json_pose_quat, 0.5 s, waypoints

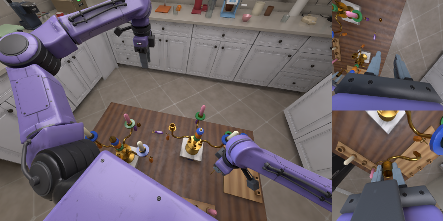R 330 -108 234, 2 -1 -100, 91 -41 2, 27. L 521 359 472, 0 0 -100, 93 36 0, 35. Base. Head 29 54. Camera 114 35 811, 51 28 -81, 48 -88 0
{"right": {"position": [0.330, -0.108, 0.234], "rotation": [0.011, 0.838, 0.545, 0.005], "gripper": 0.027}, "left": {"position": [0.521, 0.359, 0.472], "rotation": [0.002, -0.565, -0.825, -0.001], "gripper": 0.035}, "base": [0.000, 0.000, 0.000], "head": [0.498, 0.948]}

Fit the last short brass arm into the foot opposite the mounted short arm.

{"right": {"position": [0.296, -0.015, 0.262], "rotation": [0.001, 0.640, 0.768, 0.003], "gripper": 0.017}, "left": {"position": [0.521, 0.360, 0.472]}, "head": [0.497, 0.948]}
